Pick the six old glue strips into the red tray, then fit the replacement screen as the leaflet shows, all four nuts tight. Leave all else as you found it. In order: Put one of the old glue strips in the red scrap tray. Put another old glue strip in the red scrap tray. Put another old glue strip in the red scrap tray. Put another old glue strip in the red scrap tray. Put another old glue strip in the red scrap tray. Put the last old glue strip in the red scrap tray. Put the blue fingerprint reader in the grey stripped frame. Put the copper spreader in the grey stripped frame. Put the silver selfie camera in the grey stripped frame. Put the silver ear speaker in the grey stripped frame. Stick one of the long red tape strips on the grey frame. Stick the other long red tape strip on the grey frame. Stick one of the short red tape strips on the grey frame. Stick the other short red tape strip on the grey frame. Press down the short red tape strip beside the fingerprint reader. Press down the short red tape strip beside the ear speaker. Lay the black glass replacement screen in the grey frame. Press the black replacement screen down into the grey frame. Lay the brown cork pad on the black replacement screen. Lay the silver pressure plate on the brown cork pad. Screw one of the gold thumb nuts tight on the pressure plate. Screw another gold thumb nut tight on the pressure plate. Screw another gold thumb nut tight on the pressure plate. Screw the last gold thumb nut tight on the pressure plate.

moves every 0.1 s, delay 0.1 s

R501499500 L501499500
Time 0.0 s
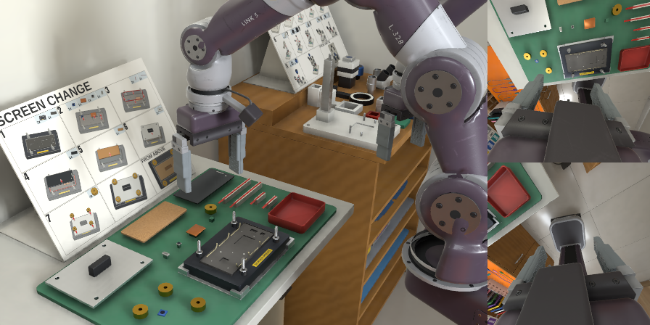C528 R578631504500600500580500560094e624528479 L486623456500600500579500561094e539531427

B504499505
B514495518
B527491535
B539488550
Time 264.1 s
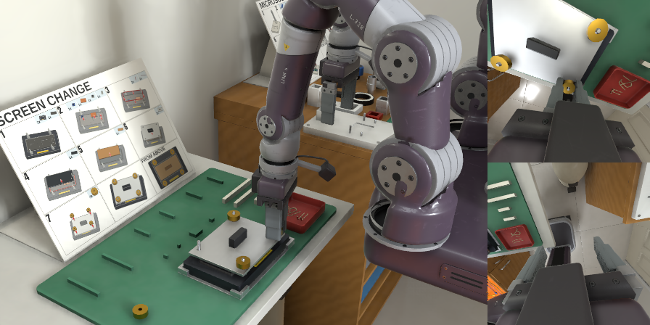C528 R553631548500600500554500584094e597529519 L515662473500600499544500590023e533538457

L500500500500555500500
L500500500500554499500
L500500500500554499500
L500500500500555500500
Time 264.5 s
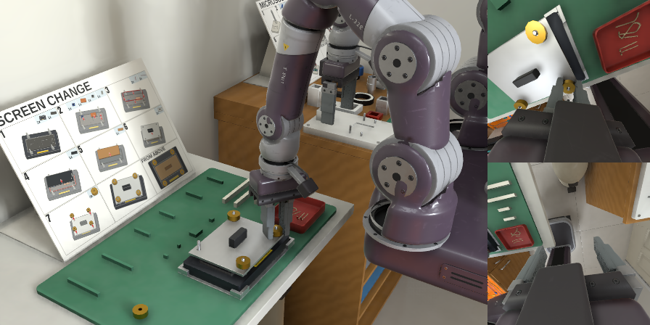C528 R553631548500600500555500584094e597529519 L515662473501600499596500527023e532538457

L500500500501555500500
L501500500501554499500
L501500500500554499500
L501500500500554499500
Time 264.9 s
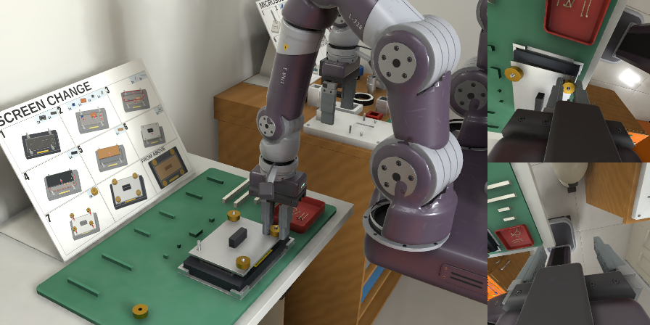C528 R553631548500600500555500584094e597529519 L515662473500600499584499445023e532538457

L501500500500549499500
L501500500500543499500
L501500500500541500500
L500500500500539500500
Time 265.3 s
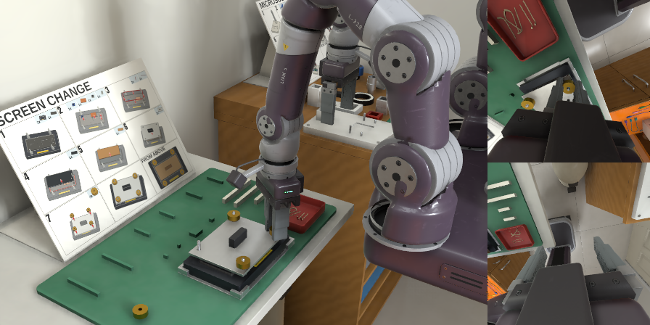C528 R553631548500600500554500584094e597529519 L515662473501600499527499404023e532538457

L500500500500525500500
hold
hold
L501500500500502500510
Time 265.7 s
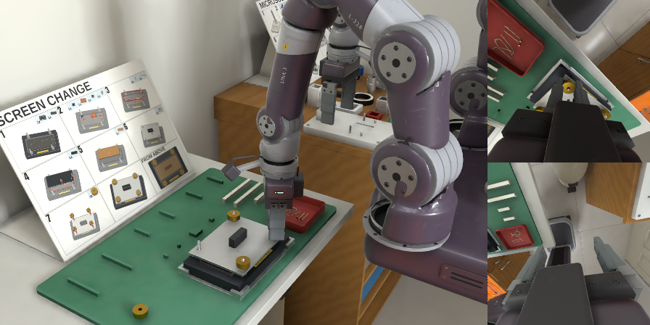C528 R553631548500600500554500584094e597529519 L515662473500600499500499400023e532538457

L501500500500502500509
hold
hold
L500498499
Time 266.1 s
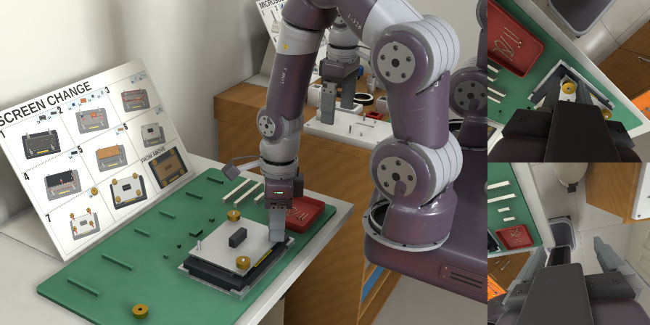C528 R553631548500600500555500584094e597529519 L515662473500600499498499400032e532538457

L500492499
L499486498500499500500
L491485492500491500500
L482487485500480500500
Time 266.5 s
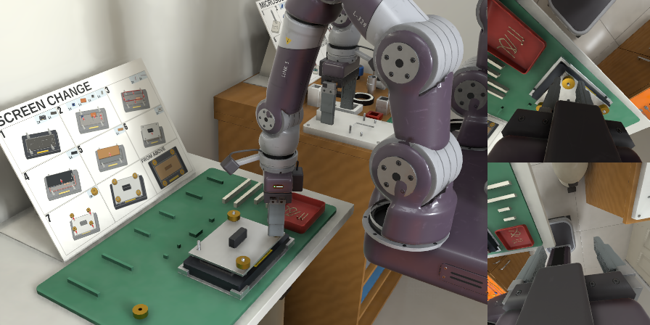C528 R553631548500600500555500584094e597529519 L514658472500600499501499400032e534536455

L477491481500471500500
L476496480499465500504
L477499482499462500500
L479500483499460501500
